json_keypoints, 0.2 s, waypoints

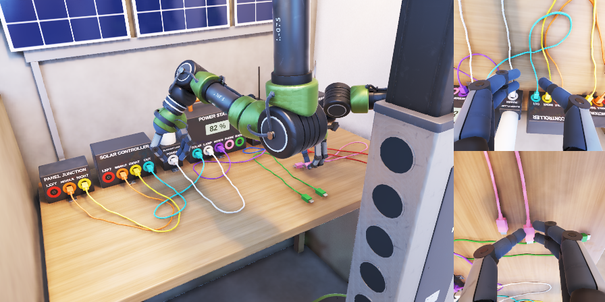R 300 -70 44, 1 7 -100, -100 1 -1, 10, tips 0 -14 143, 12 13 146, -12 13 146. L 417 341 133, 16 0 -99, 0 100 0, 30, tips 0 24 145, 12 -23 147, -12 -24 147. Base. Camera -447 606 584, 80 -41 -45, -47 -88 -4
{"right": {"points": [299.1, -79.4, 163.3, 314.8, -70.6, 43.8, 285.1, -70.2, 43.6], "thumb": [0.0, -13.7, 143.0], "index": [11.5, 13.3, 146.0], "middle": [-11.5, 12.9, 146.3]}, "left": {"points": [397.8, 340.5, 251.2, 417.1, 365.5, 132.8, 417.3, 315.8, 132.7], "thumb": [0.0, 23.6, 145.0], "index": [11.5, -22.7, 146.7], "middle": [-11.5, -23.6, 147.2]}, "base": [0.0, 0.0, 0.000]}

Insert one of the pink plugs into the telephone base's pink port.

{"right": {"points": [299.2, -79.8, 174.5, 309.4, -71.3, 54.8, 289.4, -71.1, 54.8], "thumb": [0.0, 22.2, 119.1], "index": [11.5, -17.9, 128.1], "middle": [-11.5, -20.1, 126.3]}, "left": {"points": [397.8, 340.5, 251.2, 417.2, 366.0, 132.8, 417.4, 315.4, 132.7], "thumb": [0.0, 24.4, 145.0], "index": [11.5, -23.0, 146.8], "middle": [-11.5, -23.7, 147.1]}, "base": [0.2, 0.0, -0.001]}
